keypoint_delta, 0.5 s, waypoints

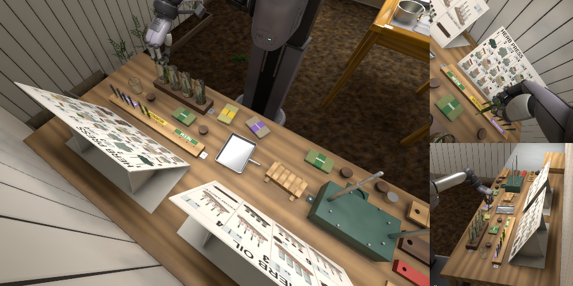R -147 421 514, 0 100 -1, -58 -1 -82, 1, tips 12 33 104, 20 49 106, 5 44 105, -8 35 51. Base. Camera 652, 0 87 49, 100 0 0

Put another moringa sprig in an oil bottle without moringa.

R545506551498500498503500505t501506498i499496499m500500500r500500499 B500500500
